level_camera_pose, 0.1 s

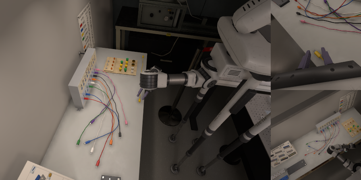R 120 911 763, -45 70 -55, -77 0 64, 37. Base. Camera 1760, 6 74 67, 100 -9 0
R530728441455570445423500564037 B500500500

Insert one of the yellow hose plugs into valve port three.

R530732441
